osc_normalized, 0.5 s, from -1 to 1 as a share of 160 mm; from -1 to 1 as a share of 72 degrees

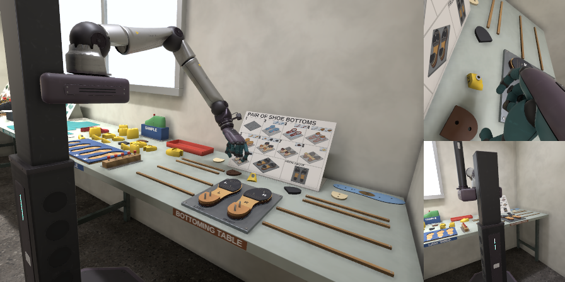R 522 -299 79, 0 0 -100, -20 -98 -1, 39, tips 15 10 115, 15 84 116, 6 43 74, -10 40 66, -22 39 59. Base. Camera -328 -803 378, 78 59 -23, 61 -79 7

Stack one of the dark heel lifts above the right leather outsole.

[0.097, 0.067, -0.213, -0.001, 0.001, -0.006, 0.18, 0.000, 0.000, 0.000, 0.000, 0.000, 0.000, 0.000, 0.000, 0.000, 0.000, 0.000, 0.000, 0.000, 0.000, 0.000, 0.000, 0.000, 0.000]
